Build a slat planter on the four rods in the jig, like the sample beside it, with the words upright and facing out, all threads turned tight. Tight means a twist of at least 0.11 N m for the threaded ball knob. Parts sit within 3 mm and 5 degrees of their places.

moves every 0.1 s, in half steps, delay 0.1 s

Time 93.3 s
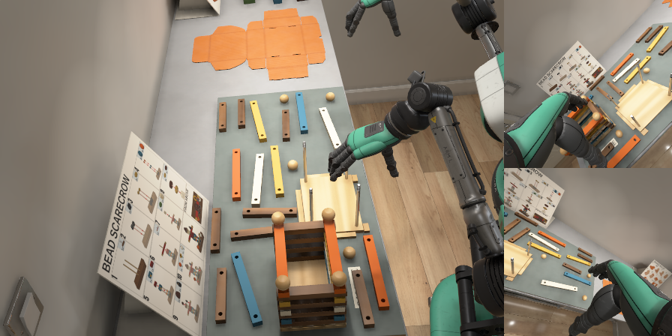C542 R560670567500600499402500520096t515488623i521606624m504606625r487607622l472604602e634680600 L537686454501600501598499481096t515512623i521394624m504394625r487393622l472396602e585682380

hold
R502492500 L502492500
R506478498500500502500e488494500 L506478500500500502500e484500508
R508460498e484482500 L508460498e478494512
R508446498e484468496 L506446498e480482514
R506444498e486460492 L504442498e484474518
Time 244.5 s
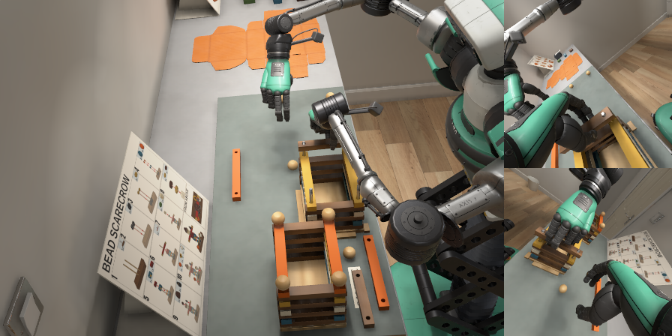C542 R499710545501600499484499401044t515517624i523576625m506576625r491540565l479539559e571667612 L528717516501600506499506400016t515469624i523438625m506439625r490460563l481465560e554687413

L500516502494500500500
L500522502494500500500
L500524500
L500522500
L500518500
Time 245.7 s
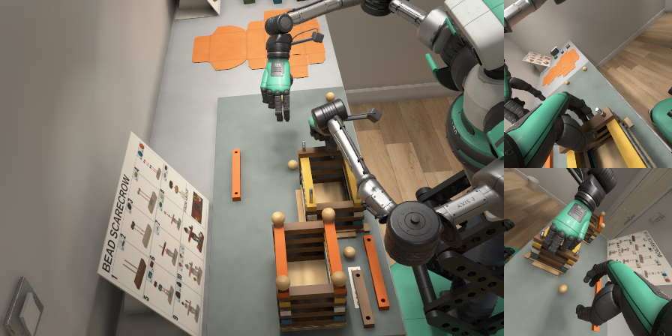C542 R499710545501600499484499401044t515517624i523576625m506576625r491540565l479539559e571667612 L528723516501600503499503400017t515470624i524437625m506438626r490460563l481465560e553689414

L500416500t500501500i500498500m500498500
L502424500t500502500i500498500m500498500
L502452500t500505500i500494500m500493500r500500501l500499500
L500482500t500510500i500489500m500488500l499499500
Lt500509500r500500502
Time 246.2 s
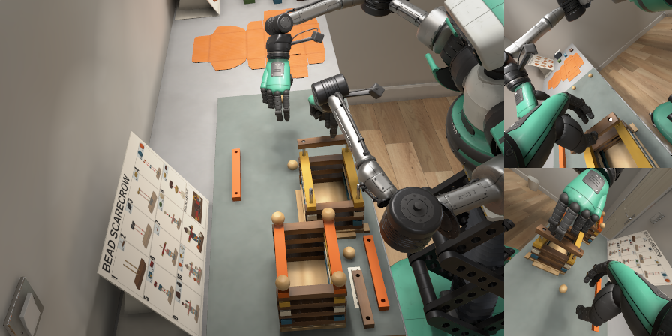C542 R499710545501600499484499401044t515517624i523576625m506576625r491540565l479539559e571667612 L528706516501600503499503400028t515475624i524432625m506432626r490460564l481465560e552681415

Ll500499500
Ll500499500
Ll500499500
Ll500499500 B496500500
Ll500499500 B483500501
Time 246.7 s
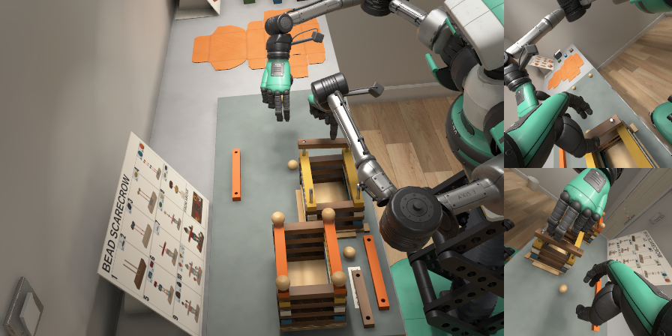C542 R499710545501600499484499401044t515517624i523576625m506576625r491540565l479539559e571667612 L528706516501600503499503400043t515482624i524424625m506424626r490459565l479463560e552681416

Ll500499500 B468501501
Ll500499500 B459501502
Ll500499500 B462501501
R506496500500500502500 B475501501
hold
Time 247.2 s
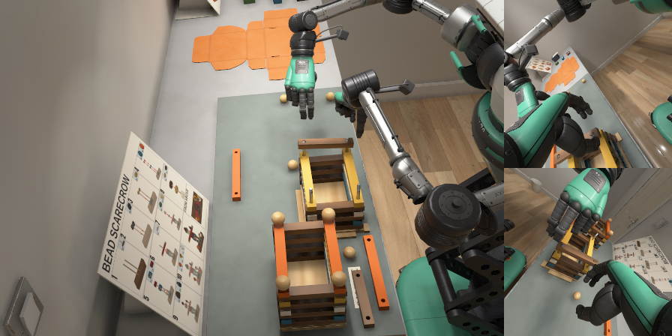C542 R517709544500600499485499401044t515517624i523576625m506576625r491540565l479539559e585667612 L546705516500600503499503400044t515483624i524424625m506424626r490459566l479462560e567681415

Ll500499499
R484508498
hold
hold
hold
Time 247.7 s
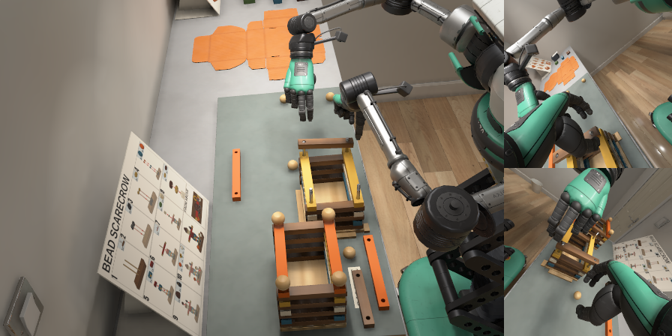C542 R515710544501600499485499401044t515517624i523576625m506576625r491540565l479539559e587667612 L543707516502600503499503400044t515483624i524424625m506424626r490459566l479461559e569682415

hold
hold
hold
hold
R468498502
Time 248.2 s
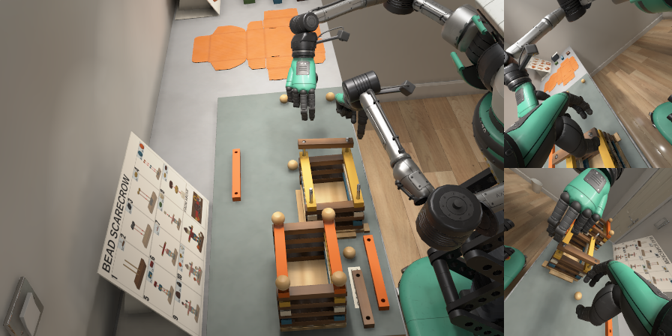C542 R516710544500600499485499401044t515517624i523576625m506576625r491540565l479539559e587667612 L544707516501600503499503400044t515483624i524424625m506424626r490459566l479461559e569681415

R432498504500498500500 L496498500
R416502502 L462504502498498500500
R428502502 L428510504496496498500
R456500502 L420510506496496498500
R484498502500500502500 L432506506496496500500
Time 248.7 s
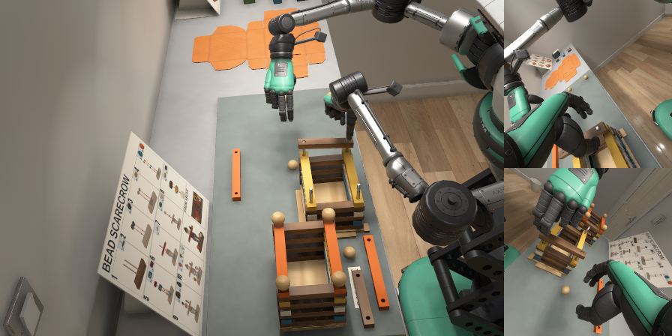C542 R500710545501600498485499401044t515517624i523576625m506576625r491540565l479539559e578668602 L535708516502600501501501400044t515483624i524424625m506424626r490459566l479461559e568682418

L460502504
hold
hold
L500500498500500500500
hold
